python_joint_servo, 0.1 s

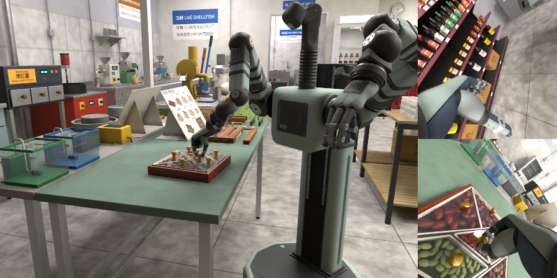R joints 150 -5 31 128 51 -16 74, 419 -196 64, 1 -1 -100, 46 -89 1, 6, tips 13 27 104, 13 52 105, 6 38 53, -8 36 46. L joints 171 48 17 85 56 -28 -58, 502 450 263, 1 -1 -100, -100 -8 -1, 81, tips 13 10 103, 18 -89 104, 3 -89 105, -11 -90 102. Torso joints 568. Base. Camera 1069 806 411, -55 -80 -23, -82 57 0
right.servo_j([2.612, -0.091, 0.540, 2.237, 0.898, -0.274, 1.298])
right.gripper.move(0.006)
right.move_thumb(0.013, 0.027, 0.104)
right.move_index(0.013, 0.052, 0.105)
right.move_middle(0.006, 0.038, 0.053)
right.move_ring(-0.008, 0.036, 0.046)
left.servo_j([2.976, 0.846, 0.301, 1.481, 0.974, -0.482, -1.021])
left.gripper.move(0.081)
left.move_thumb(0.013, 0.010, 0.103)
left.move_index(0.018, -0.089, 0.104)
left.move_middle(0.003, -0.089, 0.105)
left.move_ring(-0.011, -0.090, 0.102)
torso.move(0.568)
base.move(0.000, 0.000, 0.000)

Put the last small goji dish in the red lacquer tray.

right.servo_j([2.605, -0.094, 0.539, 2.237, 0.898, -0.268, 1.302])
right.gripper.move(0.000)
right.move_thumb(0.013, 0.039, 0.101)
right.move_index(0.015, 0.040, 0.101)
right.move_middle(0.006, 0.038, 0.052)
